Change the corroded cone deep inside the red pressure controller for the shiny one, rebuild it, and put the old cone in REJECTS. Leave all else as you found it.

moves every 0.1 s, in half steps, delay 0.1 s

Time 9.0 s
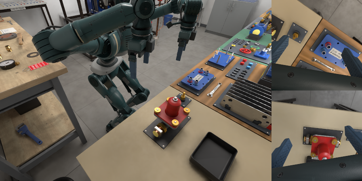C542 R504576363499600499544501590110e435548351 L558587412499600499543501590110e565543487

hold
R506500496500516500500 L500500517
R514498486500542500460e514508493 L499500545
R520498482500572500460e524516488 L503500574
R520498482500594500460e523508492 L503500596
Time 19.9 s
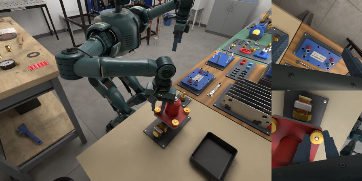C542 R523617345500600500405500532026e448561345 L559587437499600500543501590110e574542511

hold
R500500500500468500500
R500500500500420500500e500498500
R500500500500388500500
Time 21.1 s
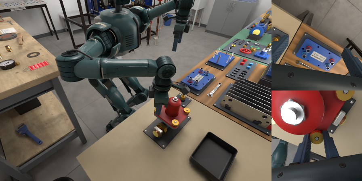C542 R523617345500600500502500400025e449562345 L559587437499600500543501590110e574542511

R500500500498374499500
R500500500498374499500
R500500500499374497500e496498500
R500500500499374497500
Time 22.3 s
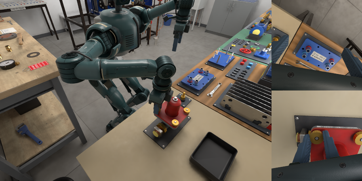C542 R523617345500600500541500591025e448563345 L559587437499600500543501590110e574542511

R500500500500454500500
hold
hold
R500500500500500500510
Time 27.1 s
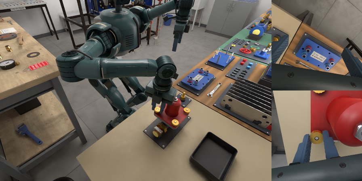C542 R523616345499600500591501459025e449562345 L559587437499600500543501590110e574542511

R500500500499374497500
R500500500499374497500
R500500500499374497500
R500500500498374499500e500500500
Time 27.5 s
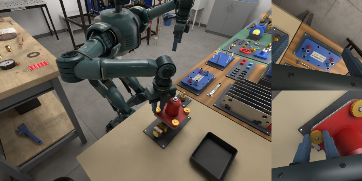C542 R523616345500600500589500545025e449563345 L559587437499600500543501590110e574542511

R500500500498374499500
R500500500500376500500
R500500500500406500500
R500500500500454500500
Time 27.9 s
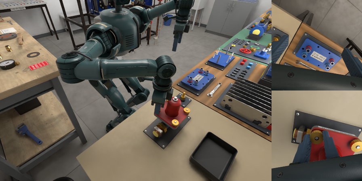C542 R523616345500600500521500598025e448564345 L559587437499600500543501590110e574542511

hold
hold
R500500500500500500510
R500500500500500500508
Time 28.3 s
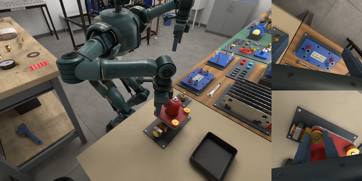C542 R523616345500600500511500599025e449564345 L559587437499600500543501590110e574542511

hold
hold
hold
R500500500500530500500
R500500500500580500500e497494501
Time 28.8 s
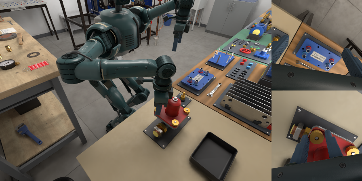C542 R523616345500600500512500599033e449564345 L559587437499600500543501590110e574542511

R500500500500614500500
R500498500500624500500
R500500500502624501500e497494501
R500500500502626501500
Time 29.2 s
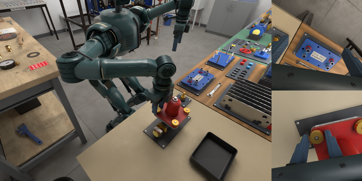C542 R523616345500600500579500561033e448563345 L559587437499600500543501590110e574542511

R500500500500626500500
R500500500500624500500
R500500500500626500500e496496500
R500500500502626501500
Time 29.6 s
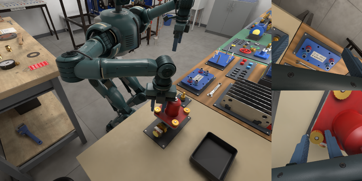C542 R523616345500600500594500465033e448562345 L559587437499600500543501590110e574542511

R500500500502624501500
R500500500500624500500
R500500500500626500500e497494501
R500500500500626500500
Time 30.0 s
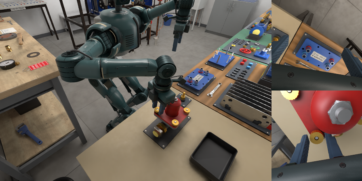C542 R523616345500600500542500409033e449562345 L559587437499600500543501590110e574542511

R500500500500626500500
R500500500500624500500
R500500500502624501500e497494501
R500500500502624501500
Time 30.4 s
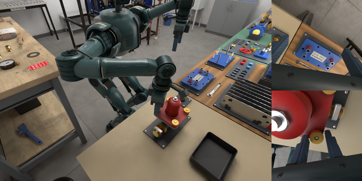C542 R523616345500600500455500411033e448562345 L559587437499600500543501590110e574542511

R500500500500626500500
R500500500500626500500e497496501
R500500500500626500500
R500500500502624501467
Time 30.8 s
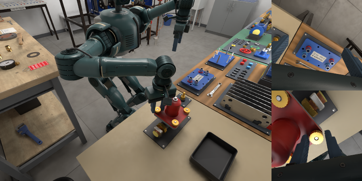C542 R523616345500600500402500480033e448561345 L559587437499600500543501590110e574542511

R500500500502594501500
R500500500500548500500
hold
hold
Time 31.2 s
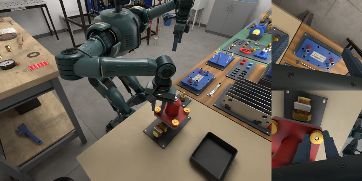C542 R523616345500600500406500534026e448561345 L559587437499600500543501590110e574542511

R500500500500468500500e497494501
R500500500500420500500
R500500500500386500500
R500500500498376499500
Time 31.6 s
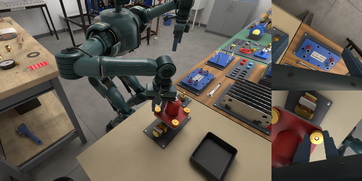C542 R523616345500600500400500498026e448560345 L559587437499600500543501590110e574542511

R500500500498374499500e500500500
R500500500498374499500
R500500500500374500500
R500500500500376500500
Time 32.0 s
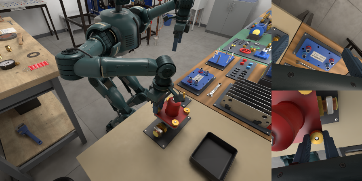C542 R523616345500600500439500420026e449561345 L559587437499600500543501590110e574542511

R500500500498376499500e496500500
R500500500499374497500
R500500500498374499500
R500500500498376499500
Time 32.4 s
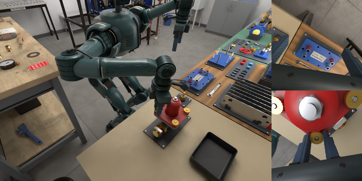C542 R523616345500600500524500403026e448562345 L559587437499600500543501590110e574542511

R500500500498374499500e500500500
R500500500498374499500
R500500500498374499500
R500500500498374499500
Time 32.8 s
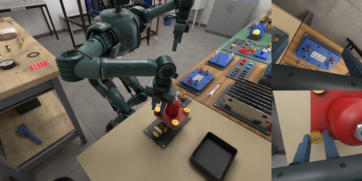C542 R523616345500600500591500459026e448562345 L559587437499600500543501590110e574542511

R500500500499376497500e496500500
R500500500499374497500
R500500500498374499500
R500500500498374499500
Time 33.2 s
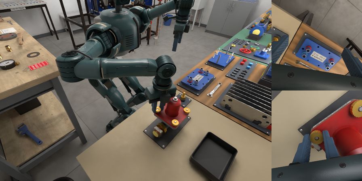C542 R523616345500600500589500546026e448563345 L559587437499600500543501590110e574542511

R500500500500376500500e500500500
R500500500500374500500
R500500500500406500500
R500500500500454500500
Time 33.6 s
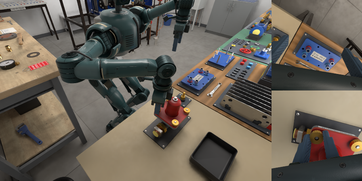C542 R523616345500600500522500598025e448563345 L559587437499600500543501590110e574542511

hold
hold
R500500500500500500510
R500500500500500500508
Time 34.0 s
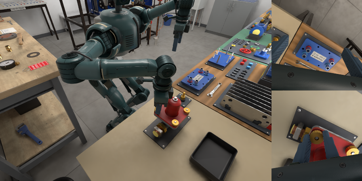C542 R523616345500600500511500599025e449564345 L559587437499600500543501590110e574542511

hold
hold
hold
R500500500500532500500
R500500500500580500500e497494501
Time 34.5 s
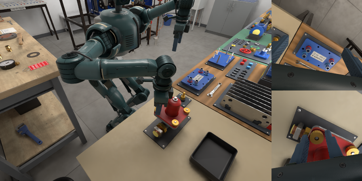C542 R523616345500600500510500599033e449564345 L559587437499600500543501590110e574542511

R500500500500612500500
R500498500500622500500
R500500500502626501500
R500500500502626501500e497492501
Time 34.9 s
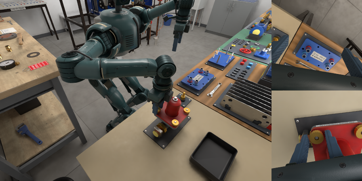C542 R523616345500600500579500561033e448563345 L559587437499600500543501590110e574542511

R500500500500626500500
R500500500500626500500
R500502500500626500500
R500500500502626501500
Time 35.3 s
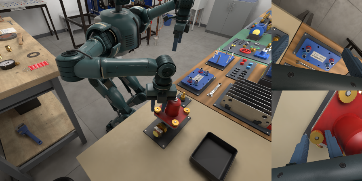C542 R523616345500600500599500487033e448562345 L559587437499600500543501590110e574542511

R500498500502626501500e497494501
R500500500500624500500
R500500500500624500500
R500500500500626500500e497494501
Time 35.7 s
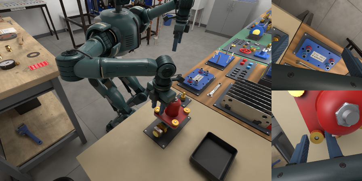C542 R523616345500600500551500414033e448562345 L559587437499600500543501590110e574542511

R500500500502626501500
R500500500500626500500
R500500500500626500500
R500500500500626500500e502496501
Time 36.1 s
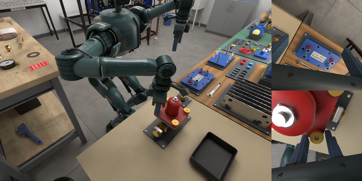C542 R523616345500600500465500406033e448561345 L559587437499600500543501590110e574542511

R500500500502624501500
R500500500502626501500
R500500500502624501500e497494501
R500500500500624500466
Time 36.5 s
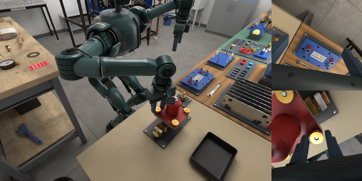C542 R523616345500600500405500470033e448561345 L559587437499600500543501590110e574542511

R500500500500594500500
R500500500500548500500
hold
hold
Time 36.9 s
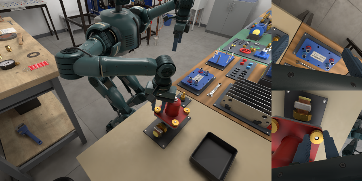C542 R523616345500600500406500533026e448560346 L559587437499600500543501590110e574542511

R500500500500468500500
R500500500500420500500
R500500500500386500500e500500500
R500500500500376500500
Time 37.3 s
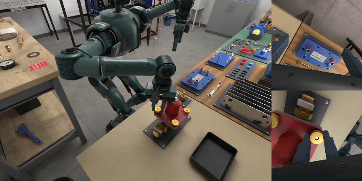C542 R523616345500600500400500509026e448561345 L559587437499600500543501590110e574542511

R500500500498374499500
R500500500498374499500e498502499
R500500500498376499500
R500500500498376499500
